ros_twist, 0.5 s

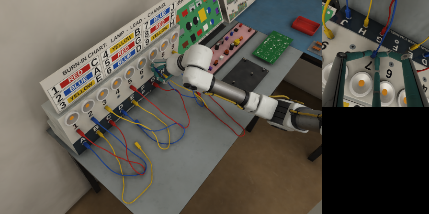R 708 -350 157, 69 -13 -72, 20 98 2, 11, tips 0 -16 199, 7 8 197, -4 9 197. Base. Camera 266 264 957, 32 -48 -82, -82 -57 1

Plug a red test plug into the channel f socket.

twist: {linear: {x: -0.166, y: -0.071, z: 0.014}, angular: {x: 0.04, y: 0.32, z: 0.05}}
gripper: {position: 0.022}
thumb: {thumb_x: 0.000, thumb_y: -0.005, thumb_z: -0.001}
index: {index_x: 0.018, index_y: 0.005, index_z: 0.004}
middle: {middle_x: -0.021, middle_y: 0.003, middle_z: 0.004}
cmd_vel: {linear: {x: 0.000, y: 0.000}, angular: {z: 0.000}}
